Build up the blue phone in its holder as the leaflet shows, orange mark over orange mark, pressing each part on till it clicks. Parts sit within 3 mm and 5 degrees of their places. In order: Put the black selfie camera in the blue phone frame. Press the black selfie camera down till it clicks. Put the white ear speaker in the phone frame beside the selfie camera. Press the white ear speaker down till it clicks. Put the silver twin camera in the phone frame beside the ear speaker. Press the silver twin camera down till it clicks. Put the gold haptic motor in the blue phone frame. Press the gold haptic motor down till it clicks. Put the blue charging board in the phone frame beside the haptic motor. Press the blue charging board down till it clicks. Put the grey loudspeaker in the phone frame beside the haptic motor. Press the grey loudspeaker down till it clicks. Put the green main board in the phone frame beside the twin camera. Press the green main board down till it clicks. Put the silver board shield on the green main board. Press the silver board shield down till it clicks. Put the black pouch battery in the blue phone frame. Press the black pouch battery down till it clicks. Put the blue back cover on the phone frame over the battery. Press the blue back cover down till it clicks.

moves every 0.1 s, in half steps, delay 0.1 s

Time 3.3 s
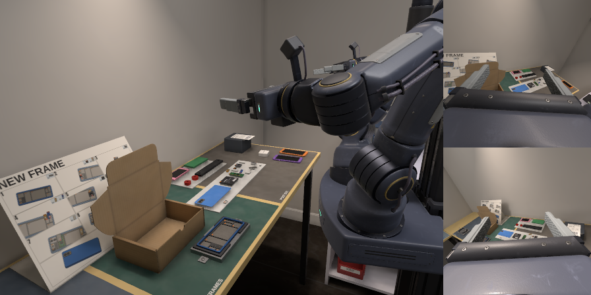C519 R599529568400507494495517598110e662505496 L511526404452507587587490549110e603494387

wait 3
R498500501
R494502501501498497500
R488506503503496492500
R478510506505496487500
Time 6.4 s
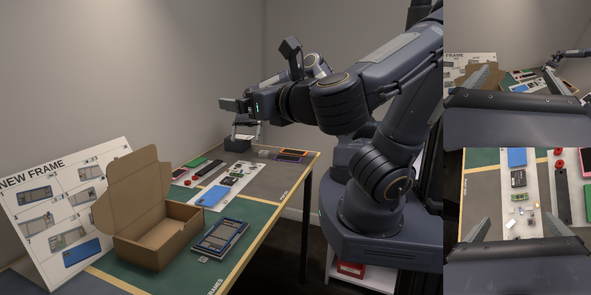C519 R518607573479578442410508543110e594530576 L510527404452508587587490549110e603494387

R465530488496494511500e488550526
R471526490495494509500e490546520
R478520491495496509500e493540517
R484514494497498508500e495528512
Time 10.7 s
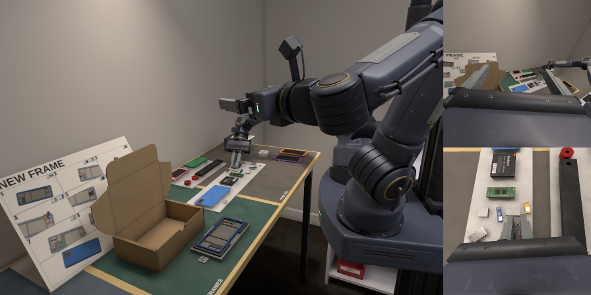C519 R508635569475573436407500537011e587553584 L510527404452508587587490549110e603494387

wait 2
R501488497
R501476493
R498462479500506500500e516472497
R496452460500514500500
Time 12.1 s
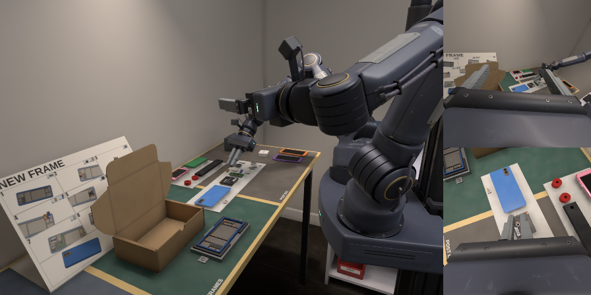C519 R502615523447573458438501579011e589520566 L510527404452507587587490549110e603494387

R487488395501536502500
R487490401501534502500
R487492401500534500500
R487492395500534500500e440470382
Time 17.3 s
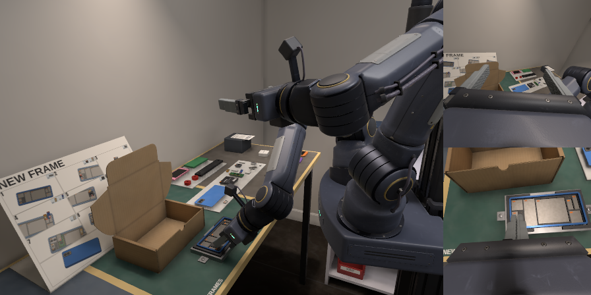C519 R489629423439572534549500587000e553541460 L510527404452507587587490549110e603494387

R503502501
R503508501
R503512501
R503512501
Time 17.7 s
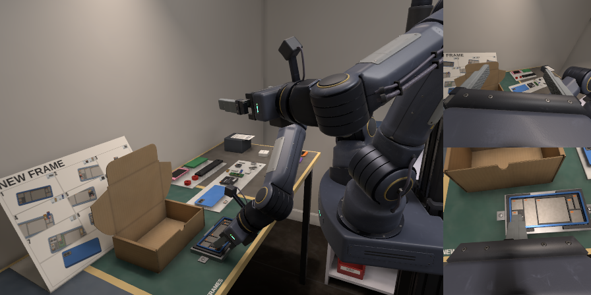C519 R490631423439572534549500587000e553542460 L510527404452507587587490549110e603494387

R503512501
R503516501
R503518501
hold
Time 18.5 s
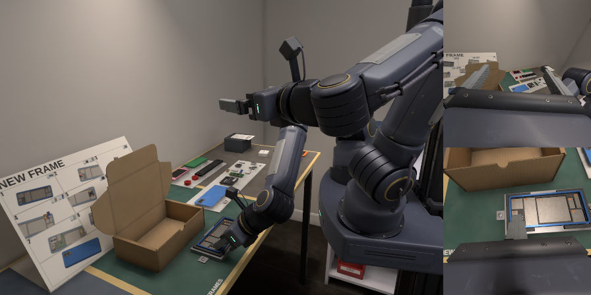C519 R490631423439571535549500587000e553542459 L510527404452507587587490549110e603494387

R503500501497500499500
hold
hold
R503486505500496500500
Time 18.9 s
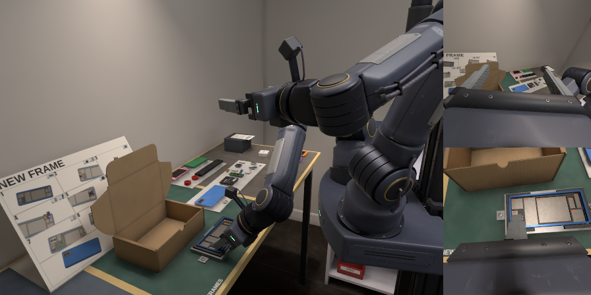C519 R490631423439571534549500587000e553542460 L510527404452507587587490549110e603494387

R503470514500492500521
R504460531500482500500
R507462550500468500500
R506466577500452500500
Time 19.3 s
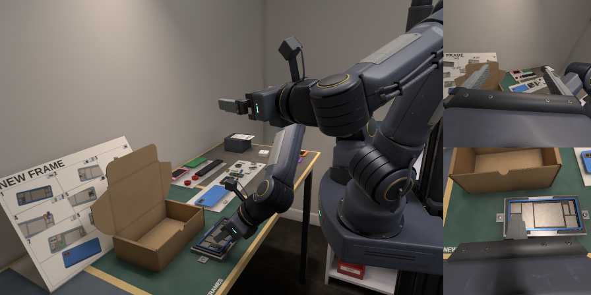C519 R490624429435571525536500593009e554531468 L510527404452507587587490549110e603494387

R509476596499440498500
R512486606499432498500
R514496607499432498500
R515504599501434497500
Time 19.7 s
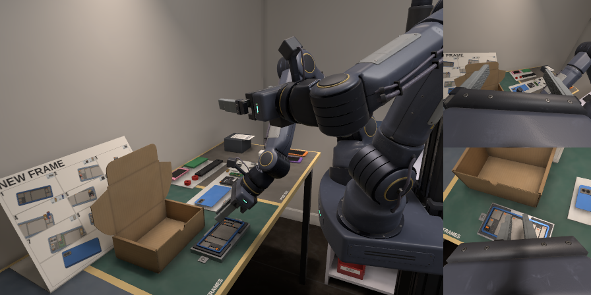C519 R491621448430572496495501600021e556515495 L510527404452507587587490549110e603494387

R513506600501434497500
R513508594500436500500
R510508589500438500500
R509512587500440500500
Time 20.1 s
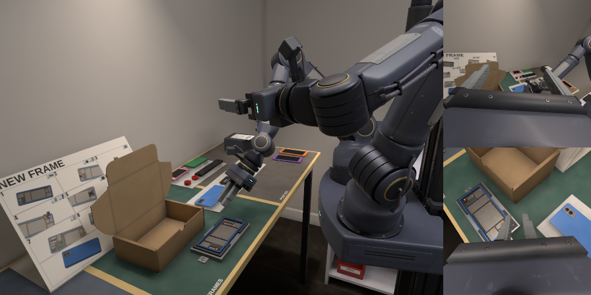C519 R494622469441573465449501586021e557518532 L510527404452507587587490549110e603494387

R508516590500440500500
R507520588500444500500
R506518566500456500500
R506516544500470500500
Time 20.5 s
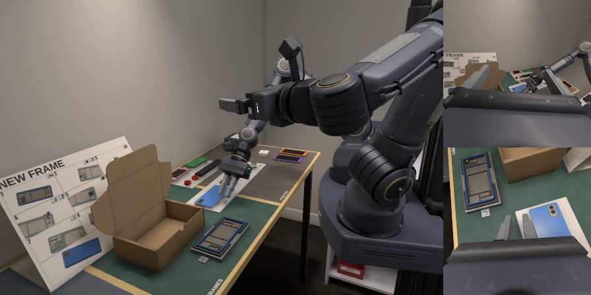C519 R495626488461573444418500557021e564531558 L510527404452507587587490549110e603494387

R504512522498486501500
R502508508498494501500
R501504502500498500500
hold
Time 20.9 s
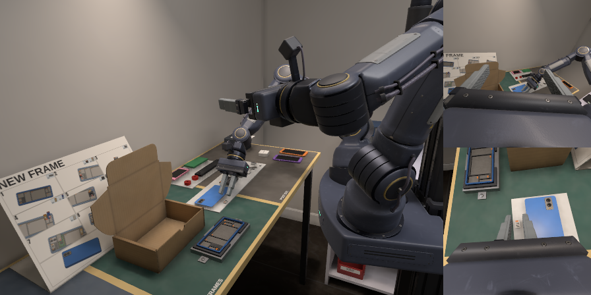C519 R496629492467573440412500548021e564535562 L510527404452507587587490549110e603494387

hold
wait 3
R504498498
hold
hold
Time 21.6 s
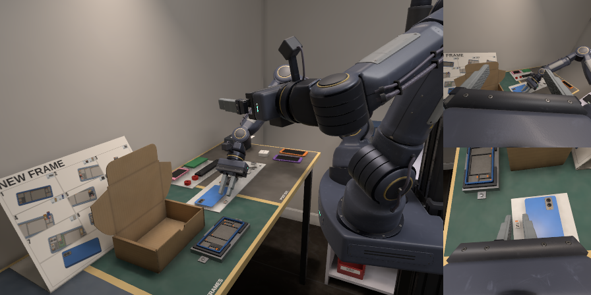C519 R496629492467573440413500548021e564535562 L510527404452507587587490549110e603494387

R502500499
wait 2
R502508499500494500500
R503516496500488500500e492528511
R504518498500490500500e492528511
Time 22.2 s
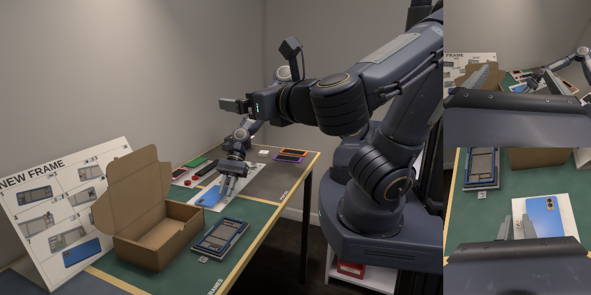C519 R496630492469573439411500546021e563538562 L510527404452507587587490549110e603494387

R504518500
R500512500
R500508500
R502504499
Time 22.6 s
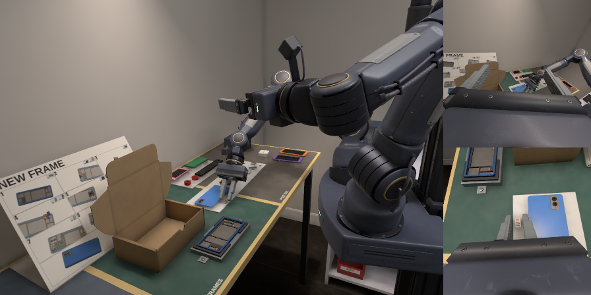C519 R496634492471573438410500543021e562541563 L510527404452507587587490549110e603494387

hold
hold
R503500501501500502488
hold
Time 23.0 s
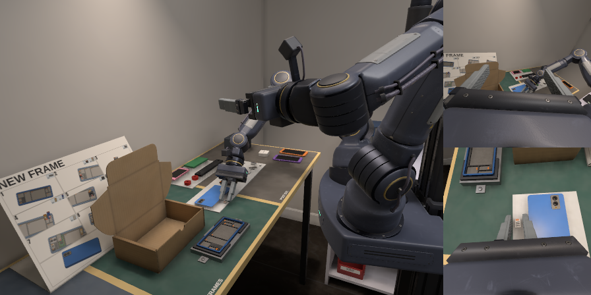C519 R496634492471573438410500543021e562541563 L510527404452507587587490549110e603494387

R502498499500500500500
R500498500
hold
hold
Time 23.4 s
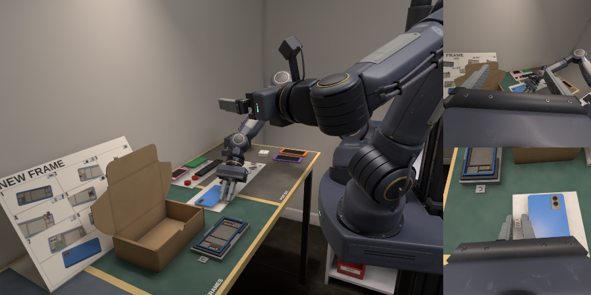C519 R496634492471573438410500543011e562541563 L510527404452507587587490549110e603494387

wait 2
R502490499
R502480495500504500500
R499466480500514500500
R496458464500524500500
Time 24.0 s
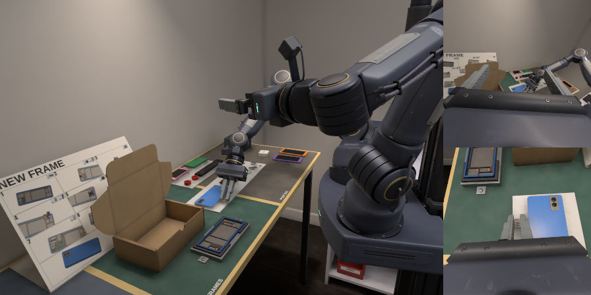C519 R496632491469573439411500545011e562537561 L510527404452507587587490549110e603494387

R493456439500540500500
R489460419500556500500
R486466411500562500500
R485474414501562502500e477434335
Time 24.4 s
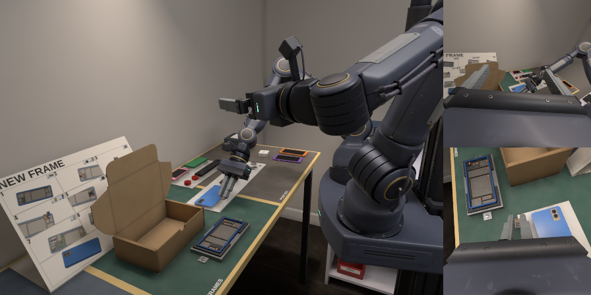C519 R494623476451573453431501572011e558520537 L510527404452507587587490549110e603494387

R486484416501562502500e487454328
R489490419502560499500e502468317
R489492419502558499500
R486492418501556502500e519502339
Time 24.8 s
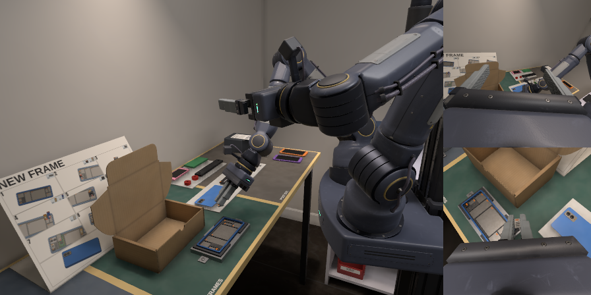C519 R490620456434573483476500597011e558512499 L510527404452507587587490549110e603494387

R486498413501558502500e507528365
R490504416500560500500e495548389
R491510413500562500500
R491516413500562500500
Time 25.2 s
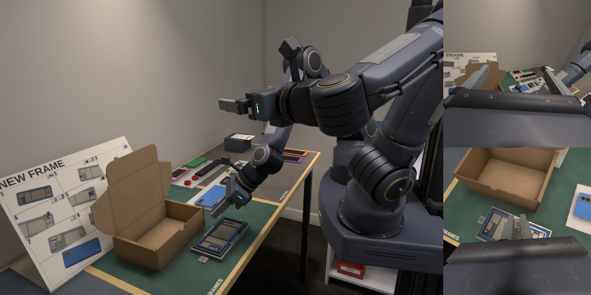C519 R487620439432573510515500599011e558522473 L510527404452507587587490549110e603494387

R494522427500552500500
R498522450500536500500
R498518474498520501500
R500512491498508501500
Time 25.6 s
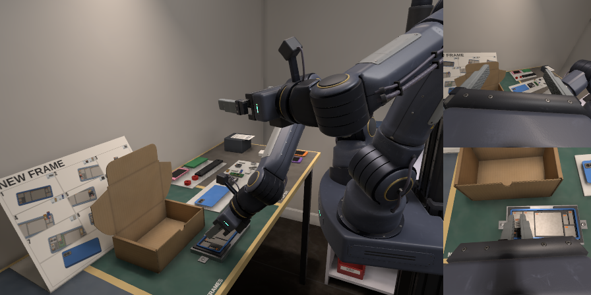C519 R485625425440573533547499588011e556538459 L510527403452507587587490549110e603494387

R500504500
R500500500
hold
hold
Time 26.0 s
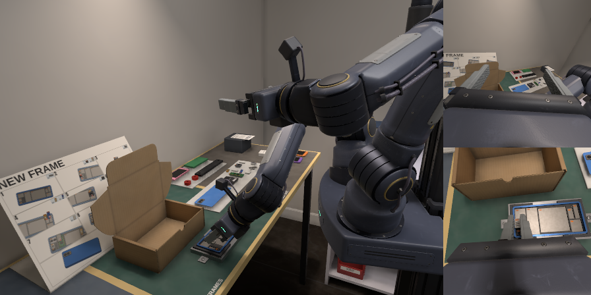C519 R485626424441573534549500587011e556539459 L510527404452507587587490549110e603494387

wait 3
R502496504
hold
R504498503
hold
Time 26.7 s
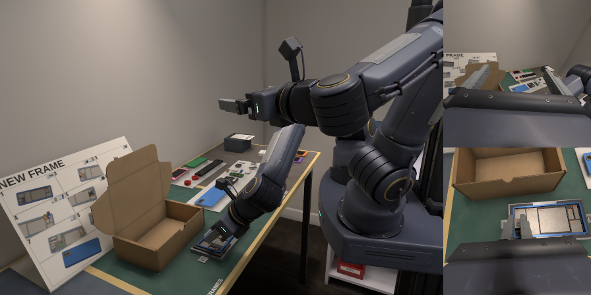C519 R485626425440573533549500587011e556538459 L510527404452507587587490549110e603494387

hold
R501508502
R499516503501500502500
R501518502
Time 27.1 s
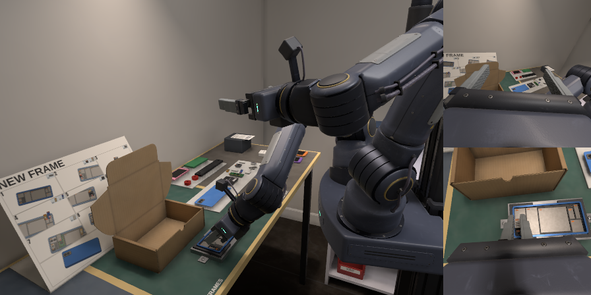C519 R484628425440573534549500587011e555540458 L510527404452507587587490549110e603494387

R503512501
R503506501
R503504501
hold
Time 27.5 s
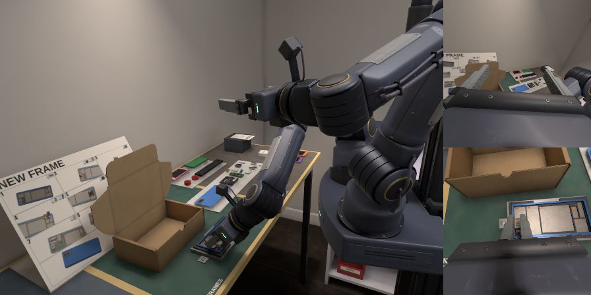C519 R485630425440572534549500587011e555541458 L510527404452507587587490549110e603494387

R501500502500500500505
hold
hold
hold
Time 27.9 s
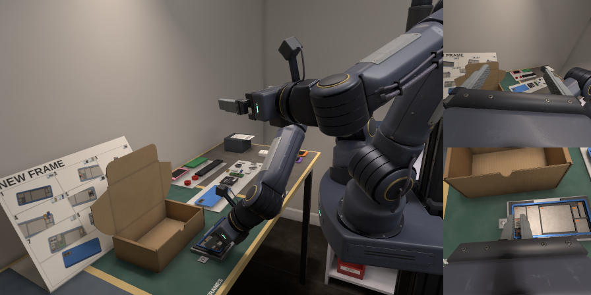C519 R484630425440573534549500587012e555542458 L510527404452507587587490549110e603494387

hold
hold
hold
R503494501
R503492501
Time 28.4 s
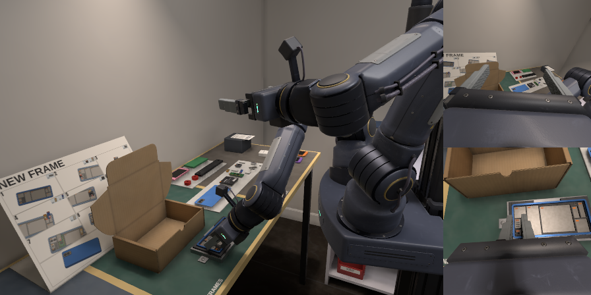C519 R484630425440573534549500587016e555541458 L510527404452507587587490549110e603494387

hold
hold
hold
R504498505500500500491
R508498507500500500484
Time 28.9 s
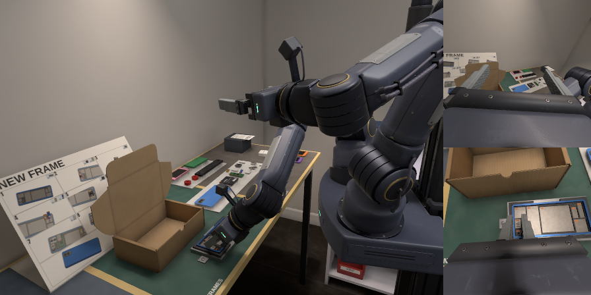C519 R485630425440573534549500587016e555541458 L510527404452507587587490549110e603494387

hold
hold
hold
hold
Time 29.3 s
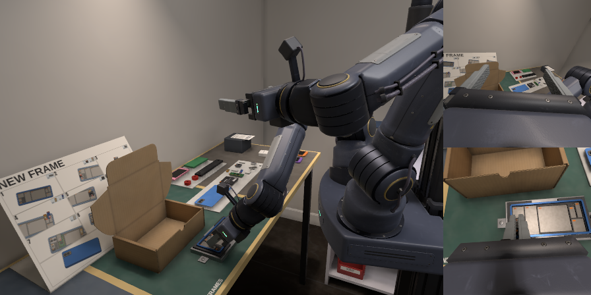C519 R485630425440573534549500587000e555540458 L510527404452507587587490549110e603494387

hold
hold
R503502501
R503506501
R501510502
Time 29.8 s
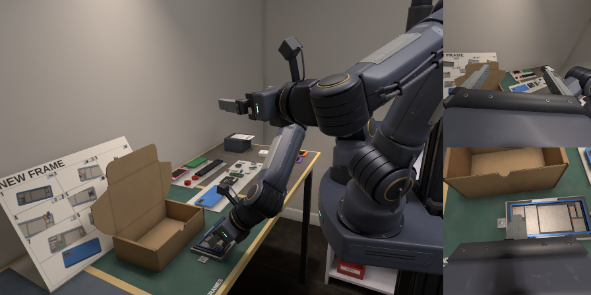C519 R485631425440573534549500587000e555541458 L510527404452507587587490549110e603494387

R501512502
R504514503
R504518503
R503518501
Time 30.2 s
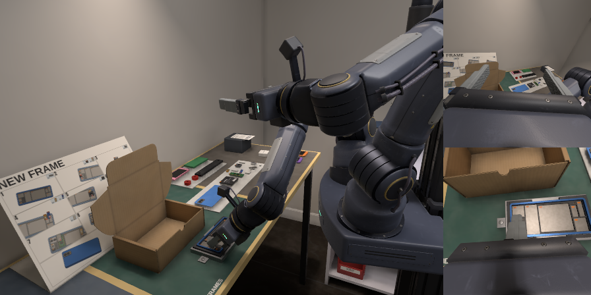C519 R485631425439572534549500587000e555541457 L511527404452507587587490549110e603494387

hold
R503512501
R504506503
R504502503
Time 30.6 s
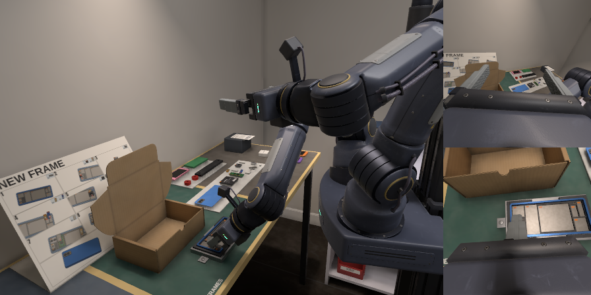C519 R485631425439572534549500587000e555541457 L510527404452507587587490549110e603494387

R504500503
hold
hold
R503486505
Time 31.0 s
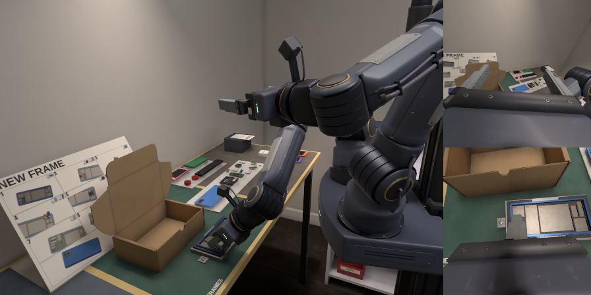C519 R485631425440572534549500587000e555541458 L510527404452507587587490549110e603494387

R505470511499502498535
R509456527497506499500
R517452548496510497500
R524452577496516495500
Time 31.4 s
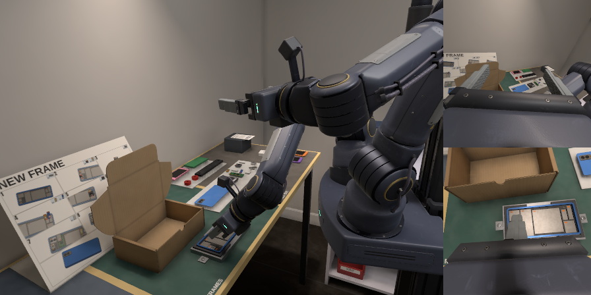C519 R487623431442574535552501585005e556533463 L510527404452507587587490549110e603494387

R531458600493522495500
R535468612493524495500e512436565
R537476616493524495500e515444566
R536484614493524495500e513454567
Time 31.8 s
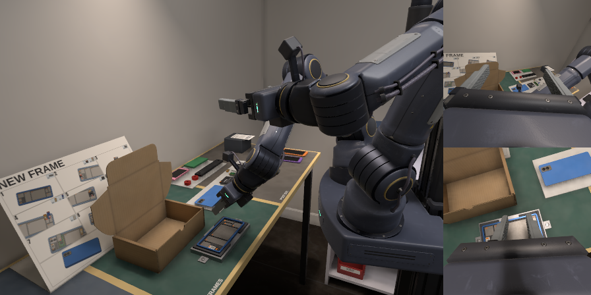C519 R494616454451578540566503575035e558519478 L510527404452507587587490549110e603494387

R536488618493526495500
R537492618493526495500
R537494616491526495500
R537496618491526495500
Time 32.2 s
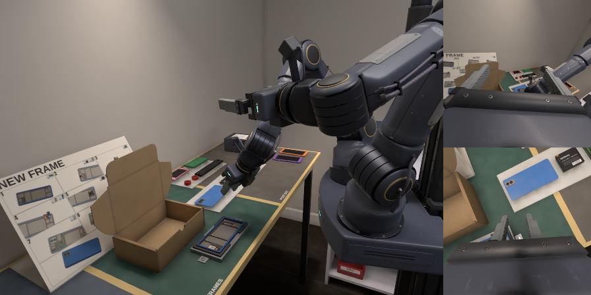C519 R501614479462582543579504561035e562510494 L510527404452507587587490549110e603494387

R536500614491524495500
R537502618491524495500
R537502611490524498500
R537504616490524498500
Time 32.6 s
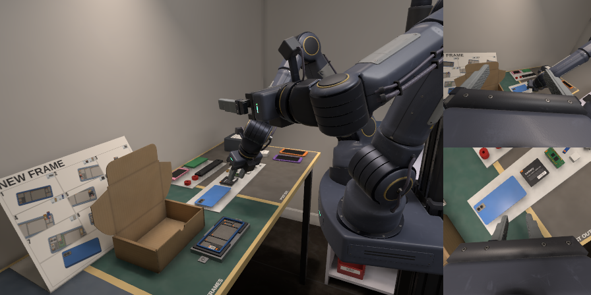C519 R509615504472586543589506546035e567505509 L510527404452507587587490549110e603494387

R537506616492524497500
R536506614492524497500
R537508611491524500500
R536510609491524500500
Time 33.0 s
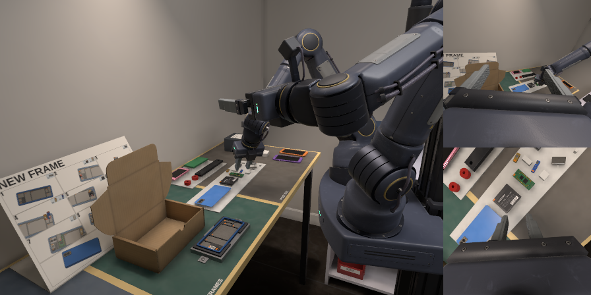C519 R516617529481589541596508528035e573503523 L510527404452507587587490549110e603494387

R535510612491524500500
R535512612492524502500
R536514614490524503500
R535516608490522503500
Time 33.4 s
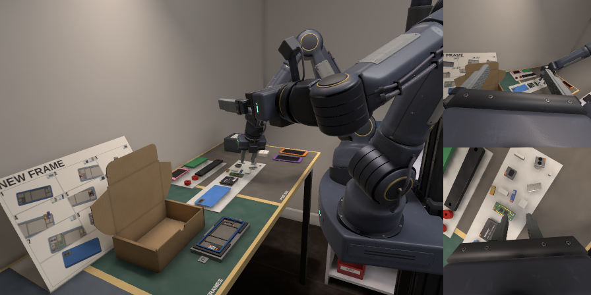C519 R523620554488592537599510510035e579504535 L510527404452507587587490549110e603494387

R535518608492522502500
R534520610492524502500
R532522607492522502500
R527524583495518503500
